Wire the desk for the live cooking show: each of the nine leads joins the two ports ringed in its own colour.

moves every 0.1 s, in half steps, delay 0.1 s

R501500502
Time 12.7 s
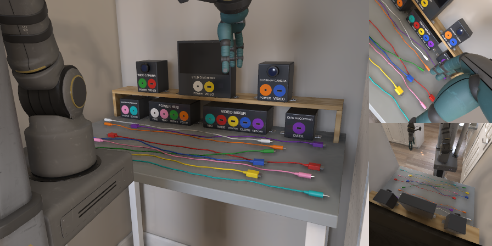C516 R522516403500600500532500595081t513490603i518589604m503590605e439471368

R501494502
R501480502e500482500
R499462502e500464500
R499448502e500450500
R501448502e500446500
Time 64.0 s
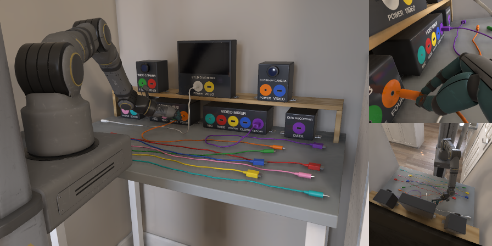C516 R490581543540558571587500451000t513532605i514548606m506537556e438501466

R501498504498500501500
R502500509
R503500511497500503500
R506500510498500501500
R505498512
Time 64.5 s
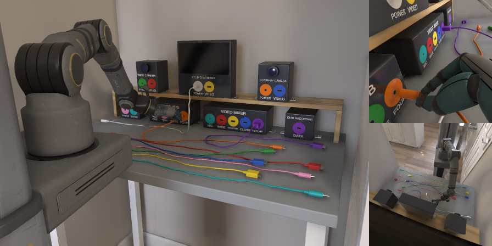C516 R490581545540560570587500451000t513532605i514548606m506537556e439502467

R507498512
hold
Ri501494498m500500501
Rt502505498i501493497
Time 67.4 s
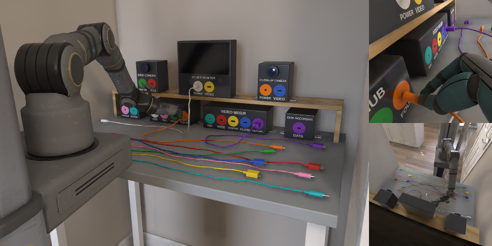C516 R492580547539560570587500451000t513535604i514543605m506537555e440504467

hold
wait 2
Rt501506498i501494498m500500499
R500500500
R501500502t500502500i500499500
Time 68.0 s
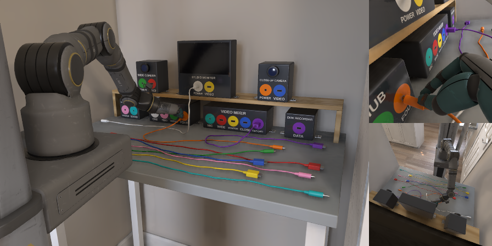C516 R493579547539560570587500451000t513535604i514543605m506537555e441504467

R502500507m500500501
R506498510i500498499m500500502
R507498512
R507498510t501503499
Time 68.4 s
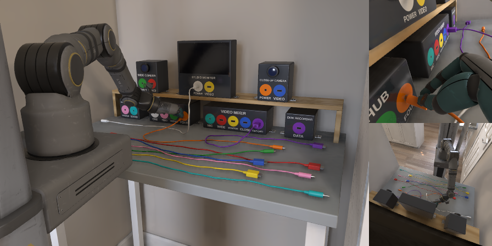C516 R493579549539560569587499451000t512534604i514544605m506537556e441505467

Rm500500501
R501500498
R497500489
R494500484
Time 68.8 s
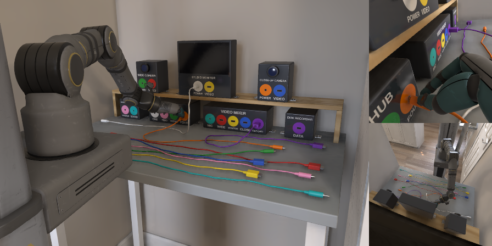C516 R493579549540560570587500451000t513534604i514544605m506537557e441506467

R495500482
R497500487
hold
hold
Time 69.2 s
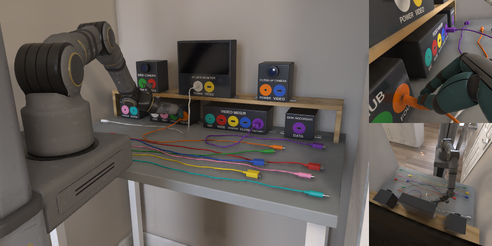C516 R492579547539560570587500451000t513534604i514544605m506537557e440503467

hold
R499500496
R496500493t500500499i500500499m500499502
Rt500495500i499505500m499499504
R497500495t500492501i499509501m499500505
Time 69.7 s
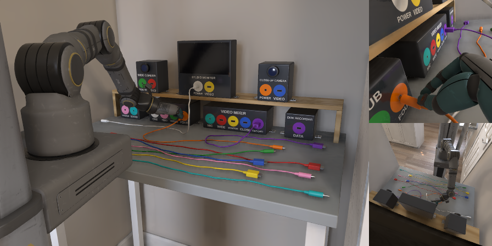C516 R492580546539560570587500451000t513534604i514544604m506537558e440503467

R498510499t500492501m500500502
R495522503m500500502
R495522503
hold
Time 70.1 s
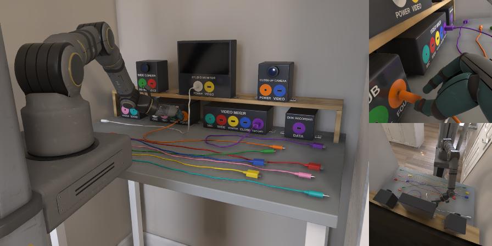C516 R491582546540560569587499451007t513526605i513553606m505536562e440505467

hold
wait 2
Rt500506500i500494500
R502500501
Rt500506500i501493500
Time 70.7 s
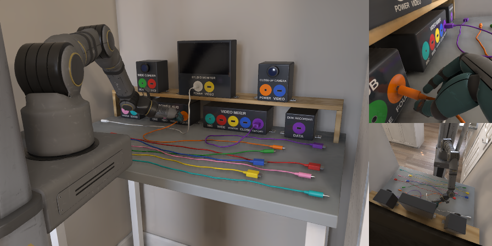C516 R491583546539560570587500451003t513528605i513550606m505536562e440505467

Rt500506500i501493500
Rt501503499i501496499
Rt501507497i501492496m500500498
Rt501509496i501492496m500500497
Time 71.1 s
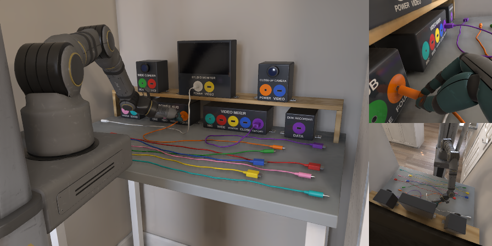C516 R491583546540560569587500451000t513530605i514546606m505536562e440505467

Rt501511496i501492496
Rt500509498i501492498m500500497
Rt500507499i501493499
R502498499i501492498m500500497
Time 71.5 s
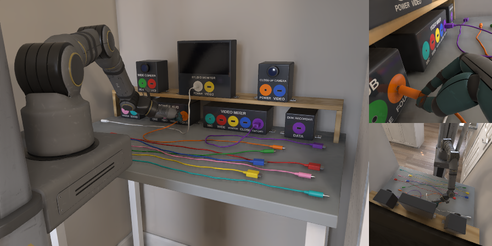C516 R491583546540560570587500451000t512531605i513547606m505537559e440505467

R504494501
R505492504
R505490504
R506490508
